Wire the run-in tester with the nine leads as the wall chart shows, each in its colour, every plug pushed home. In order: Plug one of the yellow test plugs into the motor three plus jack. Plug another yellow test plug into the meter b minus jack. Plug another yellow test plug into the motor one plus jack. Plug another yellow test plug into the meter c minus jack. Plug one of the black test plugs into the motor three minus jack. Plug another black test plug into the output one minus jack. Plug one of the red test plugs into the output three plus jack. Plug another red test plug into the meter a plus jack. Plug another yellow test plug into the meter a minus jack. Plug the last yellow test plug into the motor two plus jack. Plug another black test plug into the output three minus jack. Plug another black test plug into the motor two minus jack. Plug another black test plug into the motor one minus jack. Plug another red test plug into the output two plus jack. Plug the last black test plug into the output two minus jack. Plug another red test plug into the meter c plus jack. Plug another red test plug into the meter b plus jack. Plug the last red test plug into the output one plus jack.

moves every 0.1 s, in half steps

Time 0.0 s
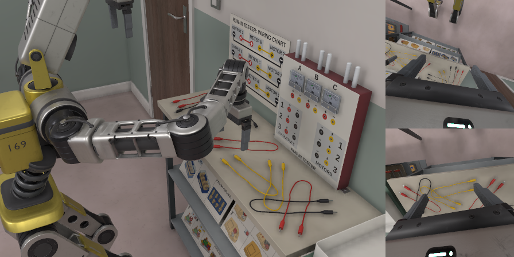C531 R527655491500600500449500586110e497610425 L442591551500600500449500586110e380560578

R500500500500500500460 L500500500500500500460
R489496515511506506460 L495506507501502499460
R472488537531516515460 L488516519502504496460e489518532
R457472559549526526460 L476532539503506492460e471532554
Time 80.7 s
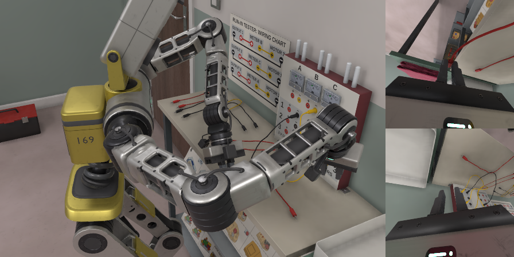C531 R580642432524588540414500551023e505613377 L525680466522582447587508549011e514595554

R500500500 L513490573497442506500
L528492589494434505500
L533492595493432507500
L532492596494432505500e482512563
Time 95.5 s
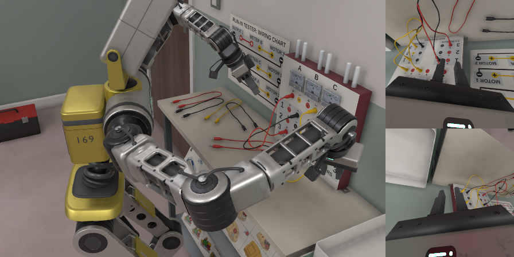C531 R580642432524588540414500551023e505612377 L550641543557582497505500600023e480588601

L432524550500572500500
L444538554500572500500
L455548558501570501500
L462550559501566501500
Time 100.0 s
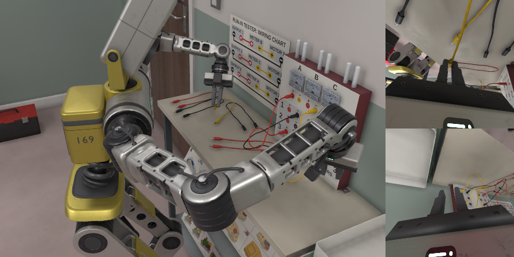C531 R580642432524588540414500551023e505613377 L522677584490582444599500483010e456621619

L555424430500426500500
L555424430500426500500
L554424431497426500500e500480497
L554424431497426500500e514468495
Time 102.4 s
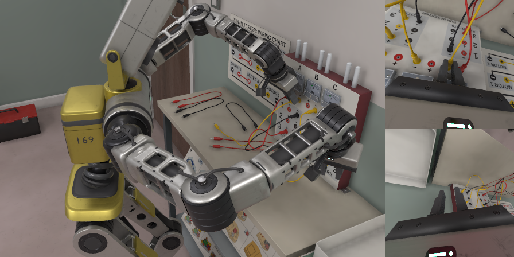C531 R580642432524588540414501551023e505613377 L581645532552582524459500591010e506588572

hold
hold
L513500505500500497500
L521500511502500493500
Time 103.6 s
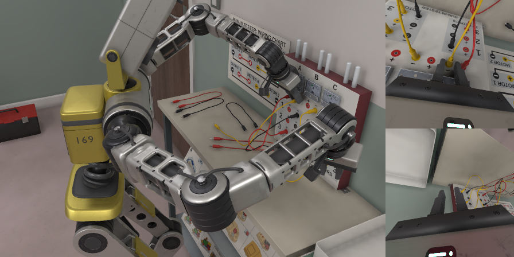C531 R580642432524588540414501551023e505612377 L584644533553581524459500591023e506588571

L501504501501500499500
L496504498500500500500
L486498494499500501500
L475490488500500503500
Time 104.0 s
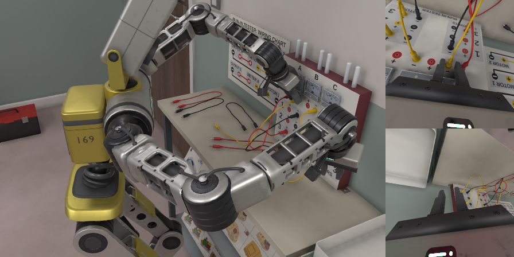C531 R580642432524588540414500551023e505613377 L582644532553581524459500591024e506587572

L464482482500500503500
L451480480499498501500
L433484486500492500500e476470506
L417490498500482500500e472466505
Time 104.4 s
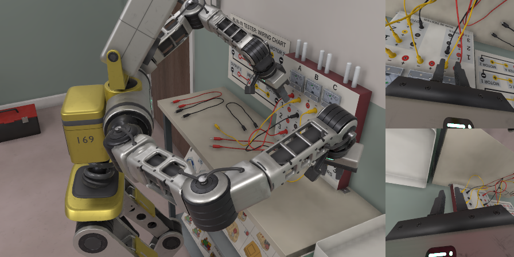C531 R580642432524588540414500551023e505613377 L569641528551582526455500589024e502583572

L404498517500466500500e471470510
L399510539500454500500e473476514
L406528554499448501500e478486515
L420546566500446503503e488498517
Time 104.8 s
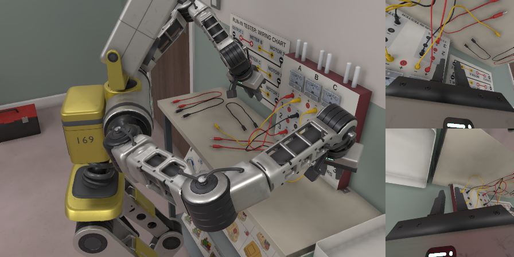C531 R580642432524588540414500551023e505613377 L549644537540582541428501569025e496577575

L435564574500444503500e499512520
L447578579500442500500e508524523
L452582580500444500500e510532526
L452582580500444503500e511544536
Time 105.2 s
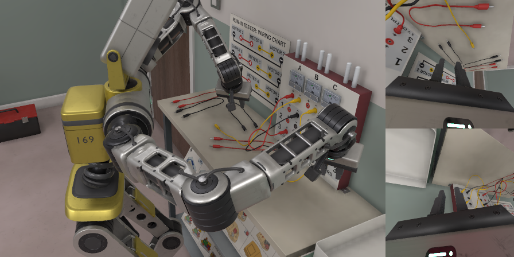C531 R580642432524588540414500551023e505613377 L536661554519582554405500532027e496582581

L453582579501444501500e511568553
L453582579500446500500e503578560
L453578576500448500500e492578562
L458570569500452500500e485566555
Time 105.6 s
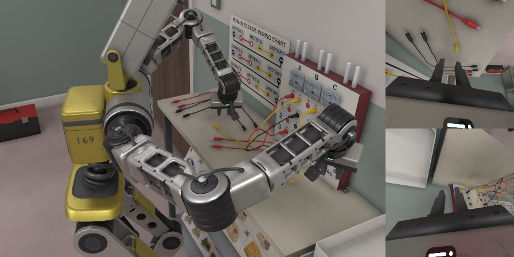C531 R580642432524588540414500551023e505613377 L526679571495582557400500492027e497598593

L468554551500464500500e484552542
L479534533500478500500e486542529
L491516517500490500500e491526517
L498504504500496500500
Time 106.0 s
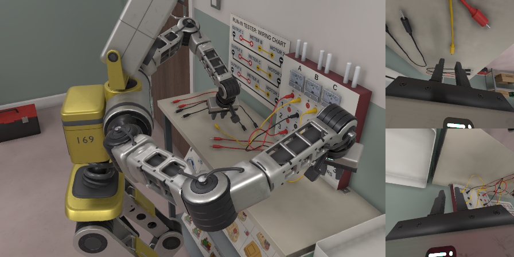C531 R580642432524588540414500551023e505613377 L522686578486582555403500476027e494607600

hold
hold
L500500500
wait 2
L500510500500502500500
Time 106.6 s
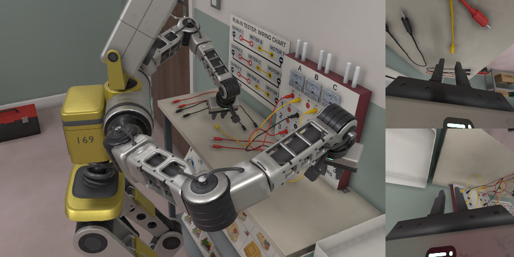C531 R580642432524588540414500551023e505613377 L522686578487582556403500477027e494607600

L499522501500504500500
L498532504500506500500e504522502
L498536504500506500500e501534507
L499534501e503532506
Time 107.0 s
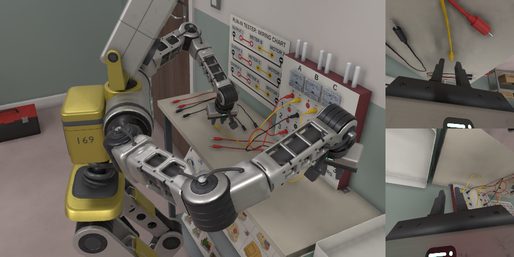C531 R580642432524588540414500551023e505613377 L522693578488582556402500480027e494612601

L499530501
L500522500
L500514500e500518503
L500506500
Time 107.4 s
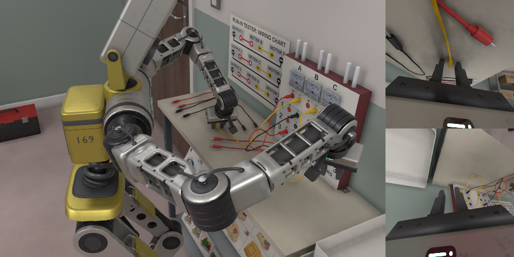C531 R580642432524588540414500551023e505612377 L522697578489582556402500480027e495616601

hold
hold
L500504500500500500474
hold
hold
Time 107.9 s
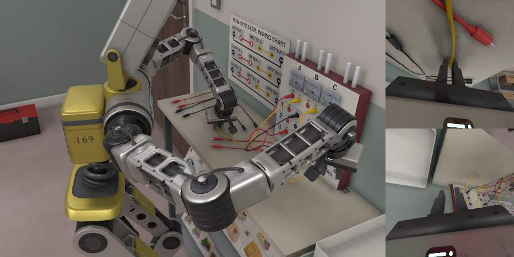C531 R580642432524588540414500551023e505612377 L522697578489582557402500480011e495616601

hold
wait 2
L501494501
L499482501
L493460498
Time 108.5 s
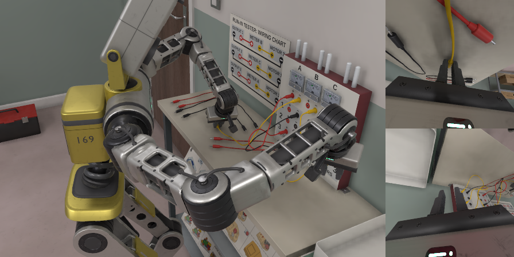C531 R580642432524588540414500551023e505612377 L522695578489582556402500480011e494616602

L488438492
L481420482500502500500
L478410474500506497500e484454501
L493406460502512493500e496446487
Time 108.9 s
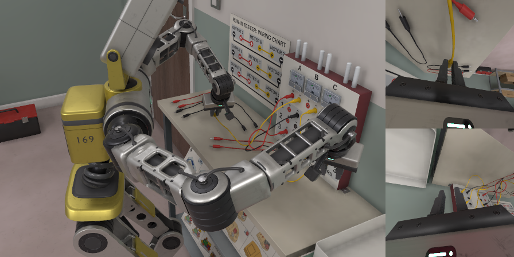C531 R580642432524588540414500551023e505612377 L518678575491582556401501483011e490608603

L512408448502518490500e508434468
L529410440502522487500e512420454
L536410436501526486500e505412446
L539412434499528484500e505436452
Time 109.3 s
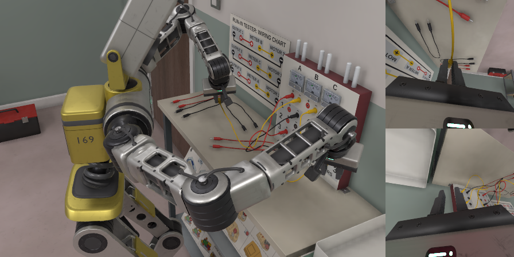C531 R580642432524588540414500551023e505613377 L523658562509582557401511500011e492591594

L541420432499528484500e509460462
L547442427498530483500e516472458
L553462416497534479500
L557482406494538476500
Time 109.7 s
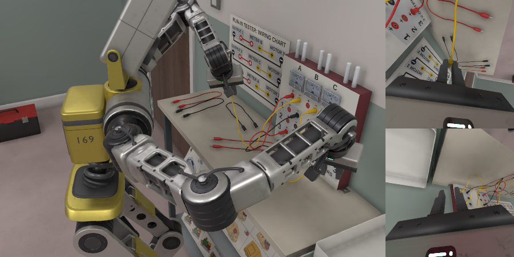C531 R580642432524588540414500551023e505613377 L534644545533579551406525522011e495584584

L561498400492542477500
L562504399488542478500e527504459
L562502399485542478500e524506464
L561502400485542478500e524514470
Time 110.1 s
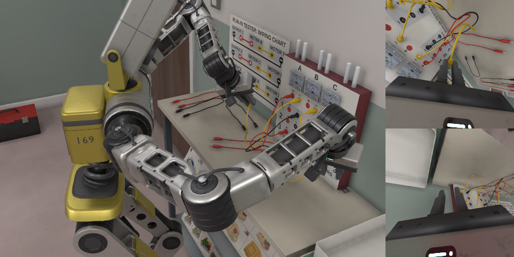C531 R580642432524588540414500551023e505613377 L547644523559575531422542547011e502584575

L561502398484542480500e525520474
L561504398482542481500e526526478
L562502399481542482500e525530483
L562504402481542485500e525536485
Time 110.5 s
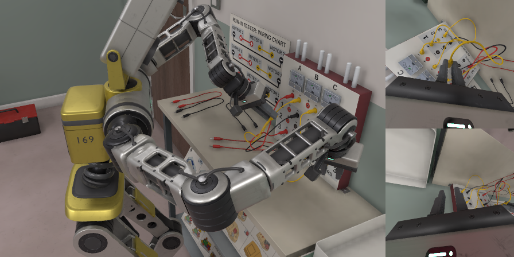C531 R580642432524588540414501551023e505613377 L561644501574567501447558562011e508589569

L562508405479542486500e525542488
L560524426482534489500
L557546453488526492500
L556572484492516494500
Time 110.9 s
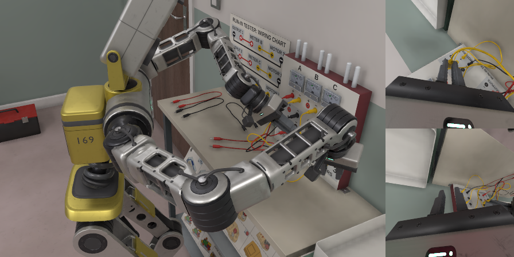C531 R580642432524588540414501551023e505613377 L574649484576559474468569565011e513599566

L555590509e520568504
L554590523e514558501
L551578526e510548499
L550552525
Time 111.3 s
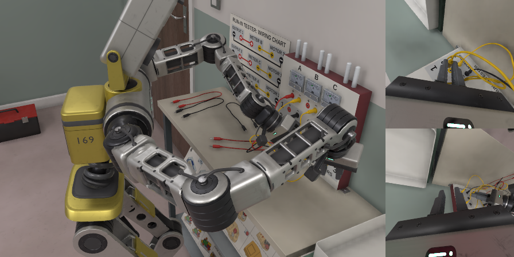C531 R580642432524588540414500551023e505613377 L586667487576558471471571565011e517612566

L547526524
L542512521
L536504518
L529500514
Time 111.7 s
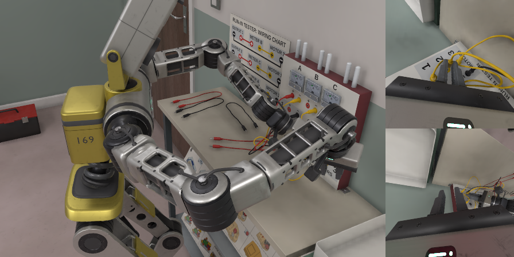C531 R580642432524588540414501551023e505613377 L595671492576558471471571565011e517616566

L521500511e502494493
L514500506
L511500506
L510500505
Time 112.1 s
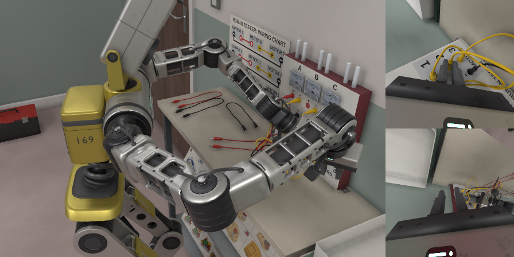C531 R580642432524588540414501551023e505613377 L598671493576558471471571565011e517615565

hold
hold
hold
L512500508500498500500
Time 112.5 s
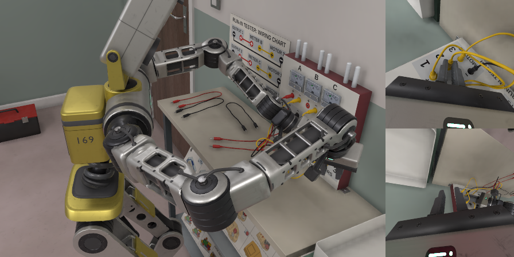C531 R580642432524588540414501551023e505613377 L599671493576558471471571565011e517615565

L519500515500496497500
L525500518502496496500
L527498521502494496500
hold
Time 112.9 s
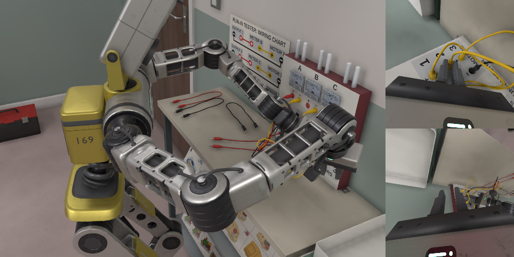C531 R580642432524588540414501551023e505613377 L600671494577557471471571564011e518616565

L519498518
hold
hold
L525498521
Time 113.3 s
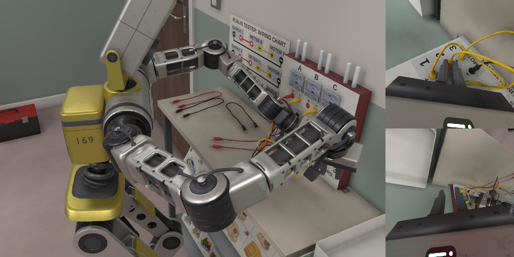C531 R580642432525588540414501551023e505613377 L600671494577557471471571564011e517616565

L527498524503494494500
L527498524503492494500
hold
hold
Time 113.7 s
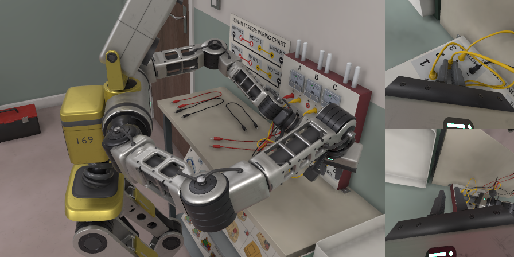C531 R580642432525588540414501551023e505613377 L600671494577557471472571564011e517616565

L525498521503494497513
L522498518
L515498513500496497500
L500500500
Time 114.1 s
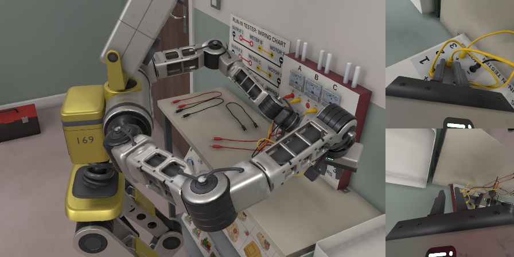C531 R580642432524588540414500551023e505613377 L601670495578556472471571564024e517616565

L489500497500502500500
L476496492
L463488493499502501500e494482514
L452484492
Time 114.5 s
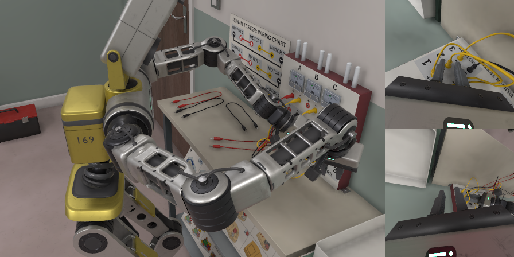C531 R580642432524588540414500551023e505613377 L595669494577556471472571564024e517615567

L444478489
L437468482
L437444479e490456504
L441424481501500501500e484438504
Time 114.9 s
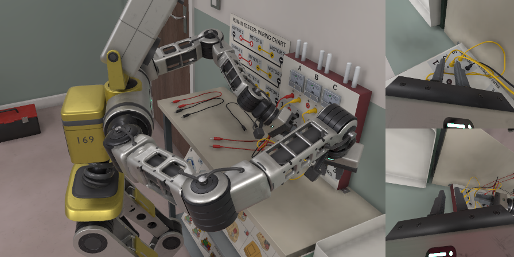C531 R580642432524588540414500551023e505613377 L581659490577556471472571564024e515609570

L444416486503504503500e478436509
L448420499506512503500e471440522
L451442529513528505500e457450554
L450468557518542505500e442464581
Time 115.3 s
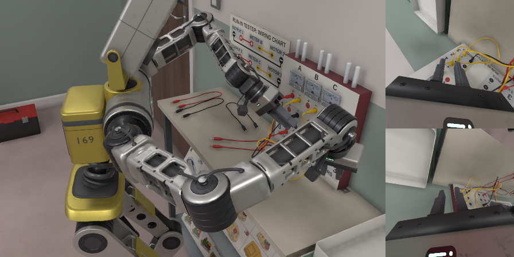C531 R580642432524588540414500551023e505613377 L570644493571561464480566573024e508596576

L455488572520546504500e435470582
L460500575521546502500e435480574
L463502572521548502500
L465502574521548499500
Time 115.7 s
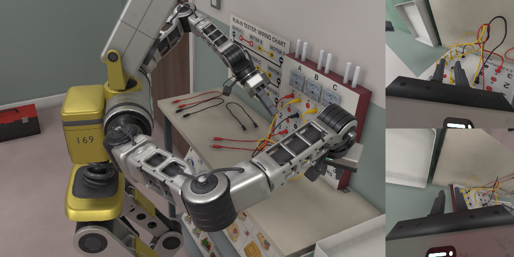C531 R580642432524588540414500551023e505613377 L560643509555569452508553584024e493592593

L463502575520548498500e453554570
L459504582523552495500e455582572
L454506594526560493500e447576563
L451506603527564488500
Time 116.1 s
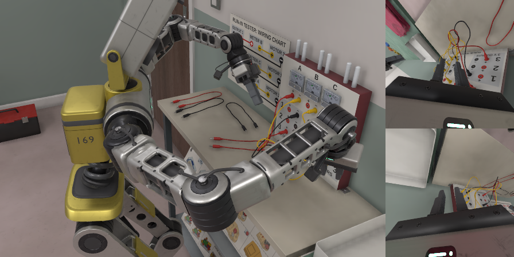C531 R580642432524588540414500551023e505613377 L550644528537576446545536581024e482606608

L451506603523564484500
L459520597520560484500
L477540590518552484500
L495562580513542485500
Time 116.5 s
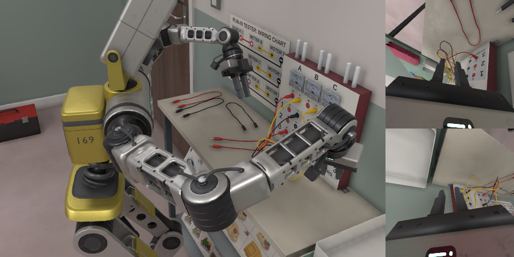C531 R580642432524588540414500551023e505613377 L543650548524580445579518559024e470615615

L508582574509534489500e487522507
L516594570507532490500
L519596567508530488500
L519594564508528488500
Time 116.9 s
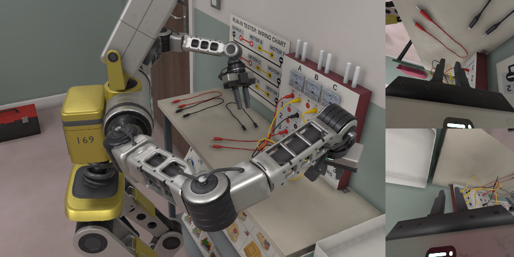C531 R580642432524588540414500551023e505613377 L546671563517581444592508539024e468620617

L519588562506526489500
L514574550505522490500
L510552534503516492500
L505528520503510494500
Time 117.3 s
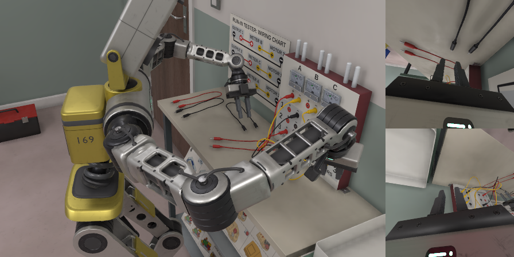C531 R580642432524588540414500551023e505613377 L548685573514582444597501525024e471626616

L502510509
hold
hold
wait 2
L500510500
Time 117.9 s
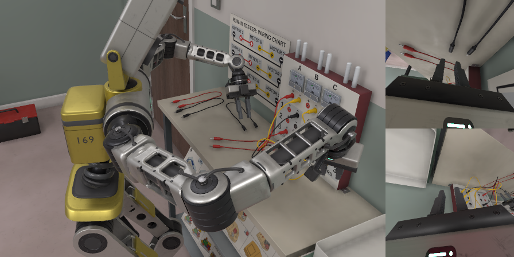C531 R580642432524588540414500551023e505613377 L549685574513582444597500524024e471626616

L499522501
L499534501500502500500
L499538501
L499534501e506506497
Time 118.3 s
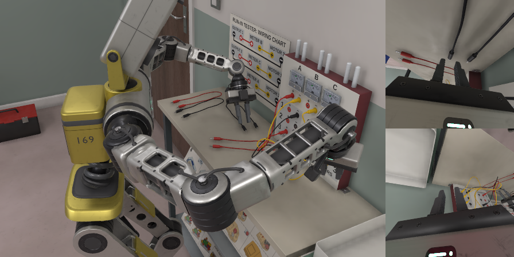C531 R580642432524588540414500551023e505613377 L548692574513582444597500523024e472628615

L499528501e506504497
L500520500e509504498
L500516500
hold
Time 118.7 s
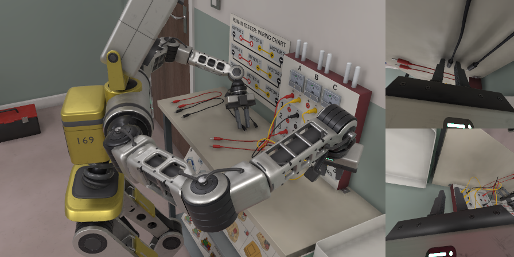C531 R580642432524588540414500551023e505613377 L548697574513582444597500523023e473629615

hold
L500504500500500500477
hold
hold
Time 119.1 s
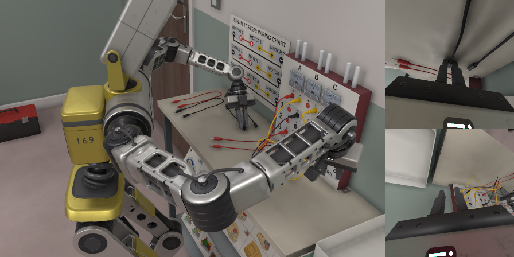C531 R580642432524588540414501551023e505613377 L548697574513582444597500523011e473629615

hold
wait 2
L500494500
L500482497
L500458492500494497500
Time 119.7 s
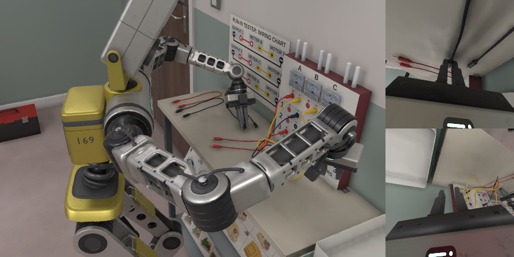C531 R580642432524588540414500551023e505613377 L548694574514582444597500523010e473629615

L501438483502486496500
L501422469502472493500
L502410455503460489500
L501404445505452487500
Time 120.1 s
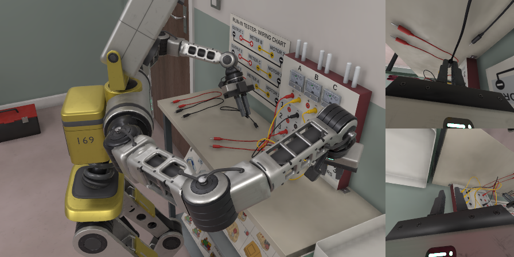C531 R580642432524588540414500551023e505613377 L549676566532582452588492546010e465624618

L499402441508448488500e481466504
L502402441509448489500
L502404441509448489500
L501410439510446490500
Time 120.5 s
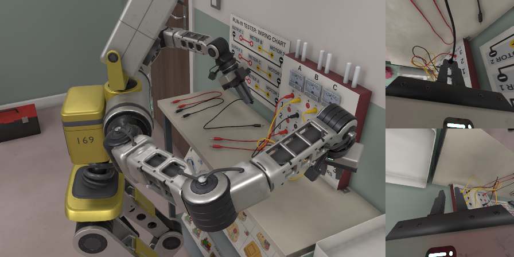C531 R580642432524588540414500551023e505613377 L549654553554581476563480575010e466616617

L502418438512444492500
L504442434513440493500
L504468431516436494500e620418397
L503488429519434494500e620422370
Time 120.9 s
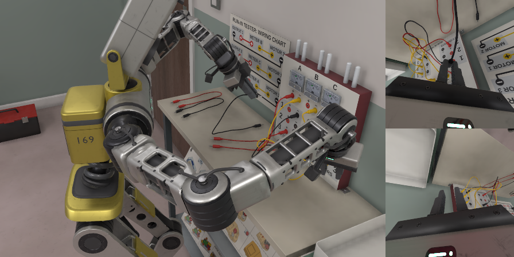C531 R580642432524588540414501551023e505613377 L550643538561578513522467592010e488600602

L502500425519432496500e612440344
L502508425518434499500e590454327
L501512428518436502500e558456324
L509526442515446502500e537482351
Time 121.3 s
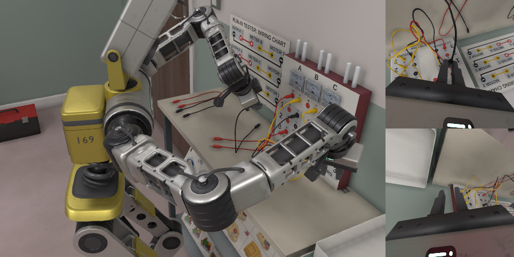C531 R580642432524588540414501551023e505613377 L551645522545573552476454586010e508588566

L519544461513460502500
L533570489506478503500
L546590509501492501500
L552600520
